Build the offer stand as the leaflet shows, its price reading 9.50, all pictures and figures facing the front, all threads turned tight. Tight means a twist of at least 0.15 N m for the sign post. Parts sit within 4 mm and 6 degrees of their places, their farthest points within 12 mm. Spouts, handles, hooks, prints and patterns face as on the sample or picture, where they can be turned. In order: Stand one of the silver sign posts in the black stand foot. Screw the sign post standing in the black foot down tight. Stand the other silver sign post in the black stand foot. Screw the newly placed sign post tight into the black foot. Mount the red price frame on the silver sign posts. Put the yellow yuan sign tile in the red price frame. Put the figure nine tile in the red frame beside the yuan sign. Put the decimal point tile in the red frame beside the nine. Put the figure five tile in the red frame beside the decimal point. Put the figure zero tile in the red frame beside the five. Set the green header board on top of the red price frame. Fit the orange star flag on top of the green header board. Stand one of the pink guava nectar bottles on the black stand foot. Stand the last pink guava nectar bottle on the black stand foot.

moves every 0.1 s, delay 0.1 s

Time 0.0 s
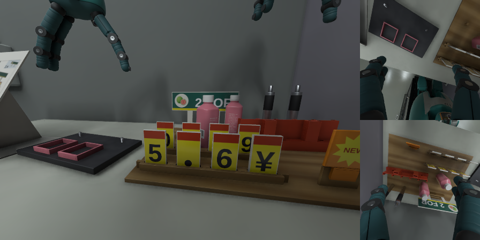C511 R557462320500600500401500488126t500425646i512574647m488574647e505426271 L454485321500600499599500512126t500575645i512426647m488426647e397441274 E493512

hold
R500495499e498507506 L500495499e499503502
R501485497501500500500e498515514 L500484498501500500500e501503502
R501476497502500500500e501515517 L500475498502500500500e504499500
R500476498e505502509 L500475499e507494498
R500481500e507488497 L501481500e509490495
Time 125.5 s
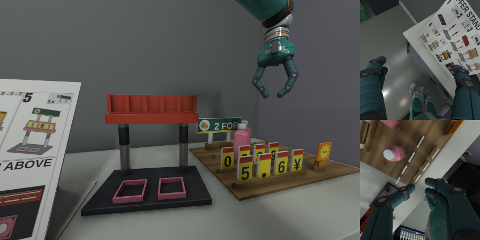C506 R573491347498600493577497437019t500482645i512517647m488517647e511428311 L394464224464587535545483588126t500575645i512426647m488426647e407447137 E454506

R527541498503523499500
R530545497503528498500
R530545496503529498500
R526541497502524498500
R521533498502518498500
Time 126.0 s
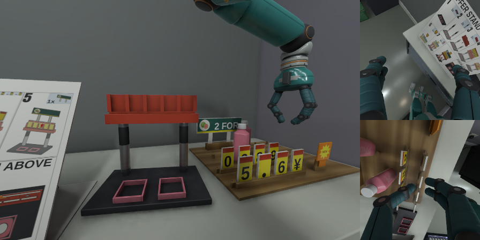C506 R586513346498600498544499410019t500482645i512517647m488517647e518439324 L394464224464587535545483588126t500575645i512426647m488426647e407447137 E454506

R515523498502512499500
R509514499501506499500
R505507500
R501502500
R499500500500500500500
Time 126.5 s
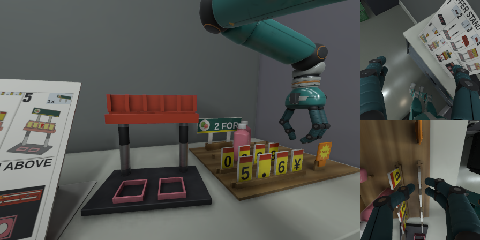C506 R594524345500600500526500403019t500482645i512517647m488517647e524445330 L394464224464587535545483588126t500575645i512426647m488426647e407447137 E454506

hold
R500501500
R500506500
R500512500
R500518501
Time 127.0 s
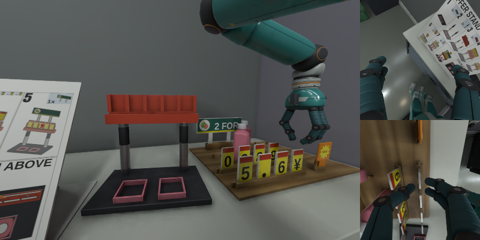C506 R594526345500600500526500403019t500482645i512517647m488517647e524446330 L394464224464587535545483588126t500575645i512426647m488426647e407447137 E454506

R500521501
R499517501
R500511500
R500506500
R500502500
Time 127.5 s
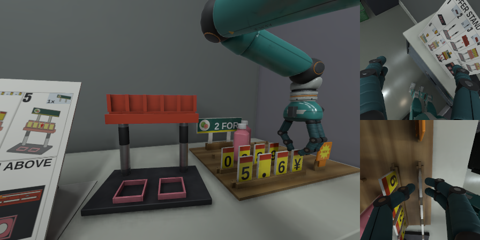C506 R593535346500600500526500403019t500482645i512517647m488517647e525450332 L394464224464587535545483588126t500575645i512426647m488426647e407447137 E454506

hold
hold
Rt500505500i500495500m500494500
hold
Ri500495500m500494500
Rt500505500i500494500m500494499
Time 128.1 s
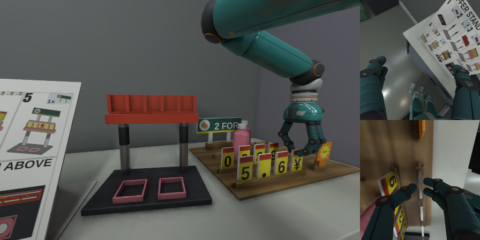C506 R593535346500600500526500403011t500486645i512514647m488513647e525450332 L394464224464587535545483588126t500575645i512426647m488426647e407447137 E454506

Rt500505500i500495500m500494499
Ri500495500m500494500
Rt500500501i500494500m500498500
Rt500503499i500497499m500498499
Rt500508496i500495497m500495497
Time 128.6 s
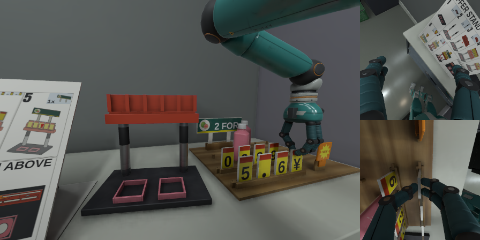C506 R593535346500600500526500403003t500488646i512508648m488508647e525450332 L394464224464587535545483588126t500575645i512426647m488426647e407447137 E454506

Rt500514493i500492495m500492495
Rt500514493m500490495
Rt500513494i500491496m500490496
hold
hold
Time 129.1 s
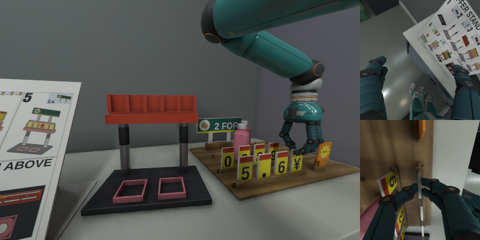C506 R593535346500600500526500403000t500490645i512508646m488508646e525450332 L394464224464587535545483588126t500575645i512426647m488426647e407447137 E454506

R500491500
R500480500
R500467501
R499456501
R492449501
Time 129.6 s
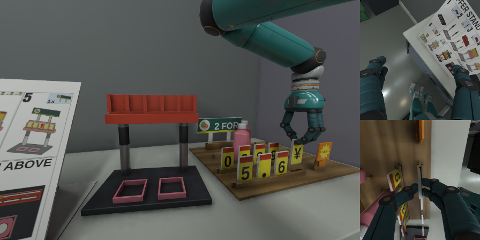C506 R593524346500600500526500403000t500491645i512508646m488508646e524446330 L394464224464587535545483588126t500575645i512426647m488426647e407447137 E454506

R484446501499501500500
R469452497499502500500
R455460493499502500500
R446467491499502500500
R442472490499502501500
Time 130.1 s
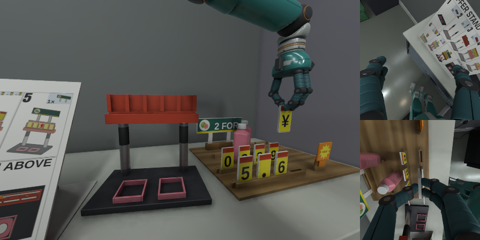C506 R578498344501600499523499403000t500491645i512508646m488508646e511437318 L394464224464587535545483588126t500575645i512426647m488426647e407447137 E454506

R441476489499502501500
R440478489499502500500
R439480490499502500500
R439481490498502501500
R439482490498502501500e481501457
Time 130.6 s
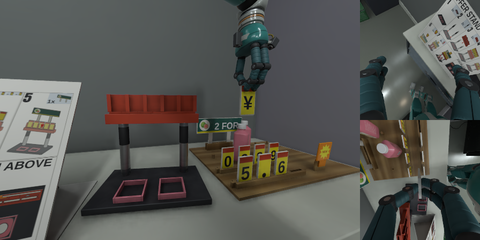C506 R541484338501600498519497402000t500491645i512508646m488508646e486441291 L394464224464587535545483588126t500575645i512426647m488426647e407447137 E454506

R439483491499502501500e488491453
R437483492499502501500e496483453
R437484492499502501500e502480458
R438484493499502501500e505482467
R437486495499503501500e505487476
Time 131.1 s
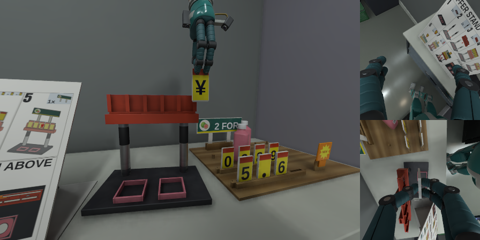C506 R507475333501600496515495401000t500491645i512508646m488508646e484434267 L394464224464587535545483588126t500575645i512426647m488426647e407447137 E454506

R437485496e504491485
R437487497499502501500e500500494
R438488498499502501500e502497502
R440487499499502501500e504494509
R449491501e503497514
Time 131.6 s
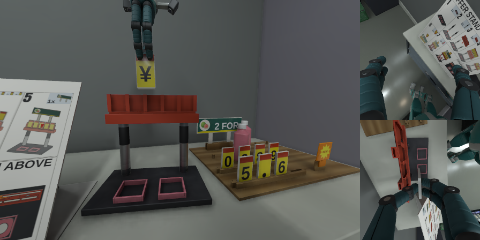C506 R477468331501600495512495401000t500491645i512508646m488508646e485432263 L394464224464586535545483588126t500575645i512426647m488426647e407448137 E454506

R459494502e500502516
R472495502
R483498502500501501500
R492497501
R498499501t500512495m500489495
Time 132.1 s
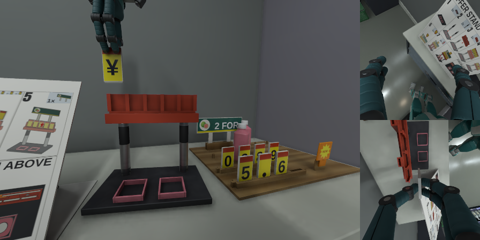C506 R459465332501600495510495401000t500491645i512508646m488508646e485432270 L394464224464586535545483588126t500575645i512426647m488426647e407447137 E454506

hold
hold
R500503506
R499506512501499500500
R499509517502499500500
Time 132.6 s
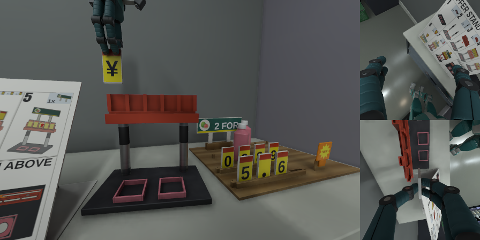C506 R459466335501600495511495401000t500491645i512508646m488508646e485433273 L394464224464587535545483588126t500575645i512426647m488426647e407447137 E454506

R499509519502499500500
R499507516502499501500
R499505510
R500502505
hold
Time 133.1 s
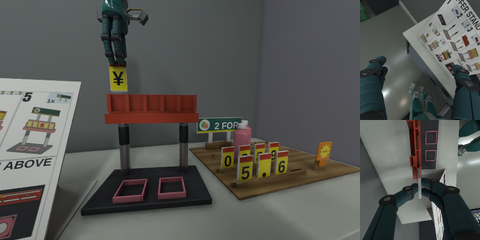C506 R459469341500600498512498401000t500491645i512508646m488508646e485434277 L394464224464587535545483588126t500575645i512426647m488426647e407447137 E454506

R500500500
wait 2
R499501500500500499500
R498503499
R497504499
R497504499501500500500
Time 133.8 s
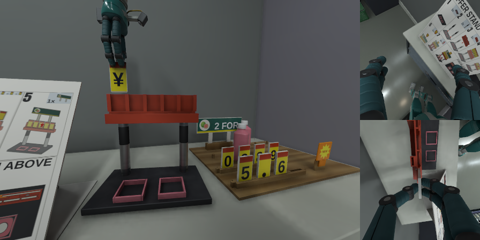C506 R458470341501600498512498401000t500491645i512508646m488508646e485435278 L394464224464587535545483588126t500575645i512426647m488426647e407447137 E454506

R499504500
R500504500
R500505500
R500505500
R500504500
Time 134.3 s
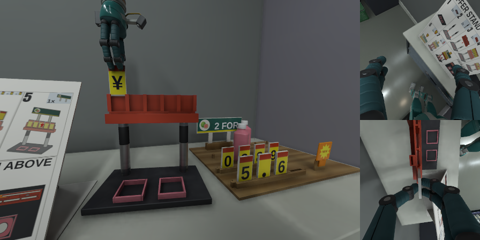C506 R457473341501600499512498401000t500491645i512508646m488508646e484436276 L394464224464587535545483588126t500575645i512426647m488426647e407447137 E454506

R500503500
R500502500
hold
hold
R500506500
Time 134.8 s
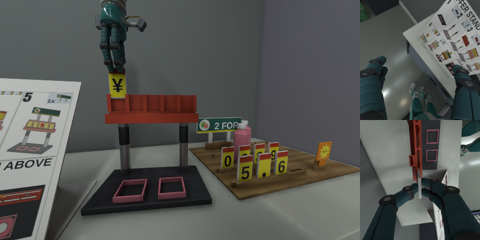C506 R457474341501600499512499401000t500491645i512508646m488508646e484437276 L394464224464587535545483588126t500575645i512426647m488426647e407447137 E454506

R500513500
R500518499
R500518499
R500517500
R500515500i500492497
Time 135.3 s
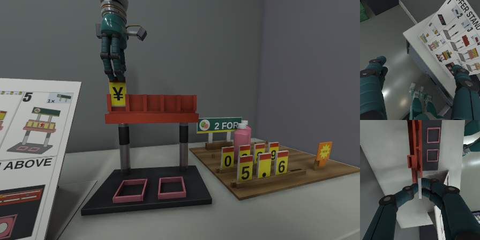C506 R458481341501600499512499401000t500491645i512508646m488508646e482440274 L394464224464587535545483588126t500575645i512426647m488426647e407447137 E454506

R500511500
R500507500
hold
hold
R500504500
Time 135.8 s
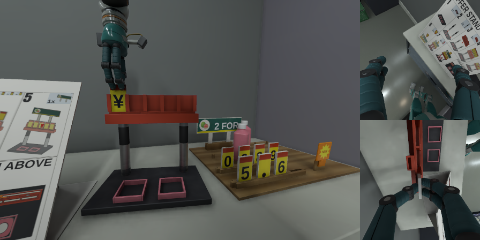C506 R457485341500600499512499401000t500491645i512508646m488508646e481442273 L394464224464587535545483588126t500575645i512426647m488426647e407447137 E454506

hold
Rt500509496i500494498m500491496
Rt500503499i500498499m500497499
R500503500t500499500i500501500m500501500
Rt500498500i500502500m500502500
R500501500t500497500i500503500m500503500
R500493500t500496500i500504500m500504500
R500484500t500493500i500506500m500507500
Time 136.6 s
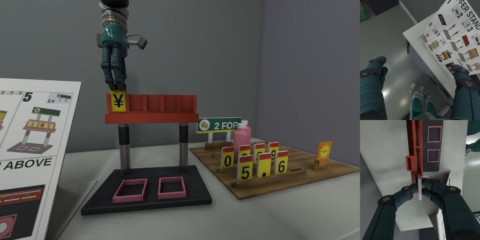C506 R458486341501600498512498401005t500488645i512510646m488510646e480442273 L394464224464587535545483588126t500575645i512426647m488426647e407447137 E454506

R500483500t500495500
R500486500
R500492501
hold
hold
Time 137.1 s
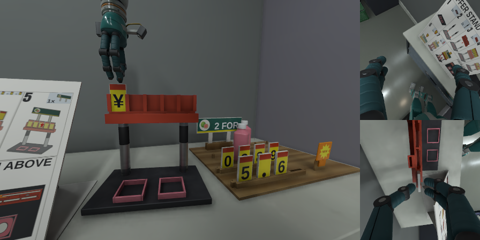C506 R458478341501600499512499401017t500482645i512516647m488516646e482439275 L394464224464587535545483588126t500575645i512426647m488426647e407447137 E454506

hold
R509497501t500499500i500501500m500501500e503494498
R521494503
R538491505
R553493507500499499500i500501500
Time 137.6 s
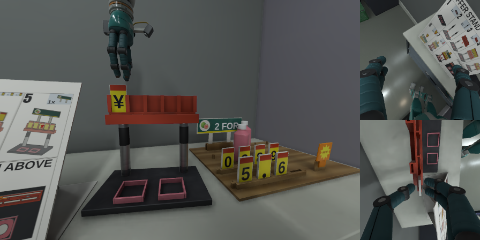C506 R467477343501600498512498401019t500482645i512517647m488517646e484437274 L394465224464587535545483588126t500575645i512426647m488426647e407448137 E454506

R561493508500498500500
R565496508500498500500e509485501
R566502508e511484505
R566506508501498499500
R564511508
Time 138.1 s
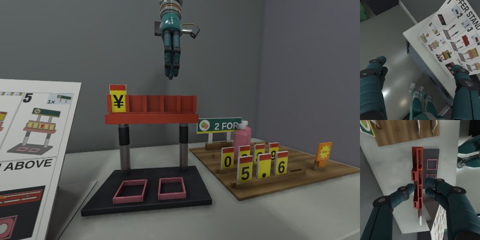C506 R498476346500600498515499401019t500481645i512518647m488517646e488430274 L394464224464587535545483588126t500575645i512426647m488426647e407448137 E454506

R563516508500498499500
R563521509500498499500
R562524509501498499500e517491527
R560528509501497499500e519492529
R558531510e521496534
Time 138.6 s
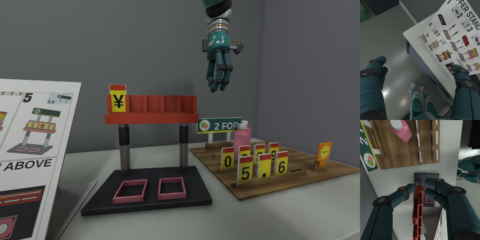C506 R532486350500600499519499402019t500481645i512518647m488517646e495424285 L394464224464587535545483588126t500575645i512426647m488426647e407447137 E454506

R557533511500498499500e525498538
R556536511500498499500e528502541
R553537512501498499500
R552537513
R552537513501499500500
